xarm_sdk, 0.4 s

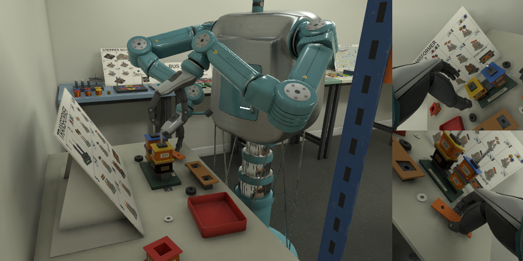R 359 -87 21, 3 0 -100, 100 1 3, 25, tips 15 26 124, 22 65 125, 4 66 126. L 456 61 199, 0 0 -100, -97 24 0, 69, tips 15 -5 125, 21 -89 126, 4 -89 125. Base. Camera 875 747 451, -56 -75 -34, -80 59 2
right.set_servo_cartesian([359.3, -87.2, 21.3, 178.2, 0.1, 90.7])
right.set_gripper_position(221)
right.move_thumb(15.3, 25.6, 124.1)
right.move_index(21.7, 65.4, 125.1)
right.move_middle(3.9, 65.8, 125.5)
left.set_servo_cartesian([455.7, 60.5, 198.6, 180.0, 0.1, -104.1])
left.set_gripper_position(613)
left.move_thumb(15.1, -4.7, 124.8)
left.move_index(21.2, -88.9, 125.5)
left.move_middle(3.9, -88.9, 125.4)
base.move(0.0, 0.0, 0.0)

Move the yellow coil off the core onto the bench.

right.set_servo_cartesian([359.1, -87.1, 21.5, 178.2, 0.1, 90.7])
right.set_gripper_position(88)
right.move_thumb(16.7, 40.6, 120.0)
right.move_index(20.8, 56.3, 123.1)
right.move_middle(4.1, 60.3, 123.4)
left.set_servo_cartesian([477.1, 47.0, 144.7, 180.2, 0.0, -104.1])
left.set_gripper_position(614)
left.move_thumb(15.1, -4.8, 124.7)
left.move_index(21.1, -89.1, 125.5)
left.move_middle(3.9, -89.1, 125.4)
base.move(0.1, 0.1, 0.0)
